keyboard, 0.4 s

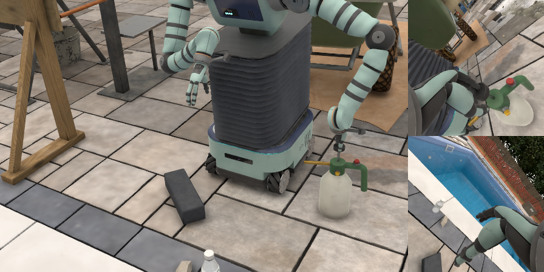R -69 713 1449, 0 100 0, -53 0 -85, 81, tips 13 -10 103, 18 89 104, 3 90 105. L 443 965 1463, 0 100 0, -23 0 -97, 37, tips 12 -15 104, 18 -65 106, 3 -64 106. Camera 1301, -4 52 86, 100 8 0

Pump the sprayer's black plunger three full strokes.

L> a1 f23 w1 x1 index 1 1 -1 middle 0 0 -1
